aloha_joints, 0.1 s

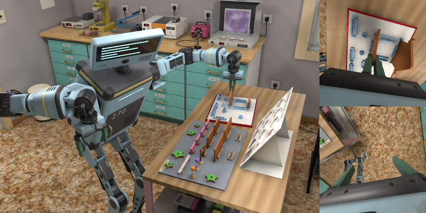R joints 33 114 15 127 123 -92 40, 328 -375 261, 0 0 -100, 0 -100 0, 110. L joints 134 95 -100 88 -92 96 104, 369 654 120, 1 0 -100, 93 37 1, 7. Torso joints 405. Base. Camera 1237 -962 1012, -59 64 -49, 75 66 -4
[2.342, 1.650, -1.754, 1.527, -1.603, 1.683, 1.822, 0.07, 0.578, 1.997, 0.269, 2.222, 2.138, -1.598, 0.694, 1.00, 0.405, 0.000, 0.000, 0.000]

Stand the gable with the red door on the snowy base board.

[2.332, 1.652, -1.759, 1.530, -1.602, 1.668, 1.823, 0.00, 0.579, 1.997, 0.269, 2.222, 2.138, -1.598, 0.694, 1.00, 0.405, 0.000, 0.000, 0.000]
